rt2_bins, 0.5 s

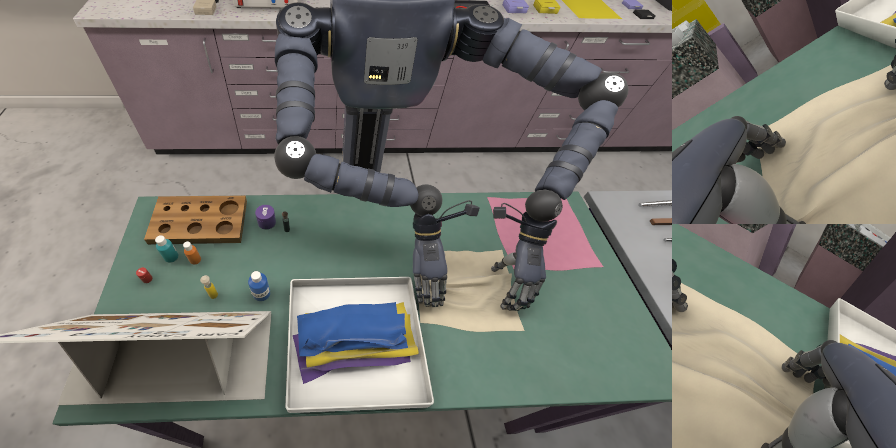R 578 97 24, 4 19 -98, 100 -7 3, 91, tips 15 -6 125, 21 99 126, 4 102 125, -12 102 122, -28 101 104. L 593 263 22, 2 -19 -98, -100 7 -3, 91, tips 15 5 125, 21 -100 126, 4 -102 125, -12 -103 122, -28 -101 104. Base. Camera 978 -198 826, -59 6 -80, 6 100 3

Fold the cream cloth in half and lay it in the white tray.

0 131 128 121 129 126 128 54 128 134 128 128 126 128 128 124 128 128 122 128 128 124 130 131 128 121 128 128 128 40 128 130 127 128 127 128 128 129 128 128 131 128 128 131 130 128 128 128
